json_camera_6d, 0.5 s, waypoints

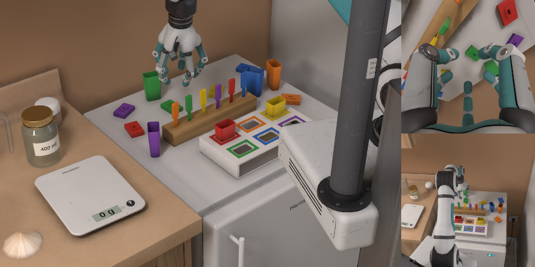R -56 -155 1724, -5 76 65, -46 -59 66, 60, tips 0 -38 146, 38 -12 146, 23 31 146, -23 31 146, -37 -12 147. Base. Camera 1001, -1 -82 -57
{"arm": {"position": [-0.056, -0.155, 1.724], "rotation": [-0.884, 0.268, -0.383, -0.465, -0.589, 0.661], "gripper": 0.060, "thumb": [0.000, -0.038, 0.146], "index": [0.038, -0.012, 0.146], "middle": [0.023, 0.031, 0.146], "ring": [-0.023, 0.031, 0.146], "little": [-0.037, -0.012, 0.147]}, "base": [0.000, 0.000, 0.000]}

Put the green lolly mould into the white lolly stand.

{"arm": {"position": [-0.134, -0.189, 1.828], "rotation": [-0.932, 0.174, -0.319, -0.353, -0.645, 0.678], "gripper": 0.060, "thumb": [0.000, -0.038, 0.146], "index": [0.036, -0.012, 0.146], "middle": [0.023, 0.031, 0.146], "ring": [-0.023, 0.031, 0.146], "little": [-0.037, -0.012, 0.147]}, "base": [0.000, 0.000, 0.000]}
